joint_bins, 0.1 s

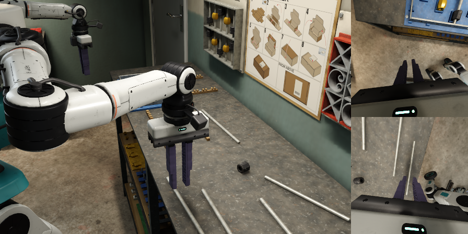R joints 95 127 -101 120 -96 86 121, 178 -553 58, 0 0 -100, -80 60 0, 22. L joints 94 19 -107 46 -76 82 1, 625 217 81, 0 0 -100, -42 -91 0, 17. Torso joints 335. Base. Camera -388 -918 552, 75 49 -43, 54 -84 -2

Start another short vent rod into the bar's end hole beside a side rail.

128 128 125 128 127 125 128 44 128 128 128 128 128 128 128 33 128 128 128 128
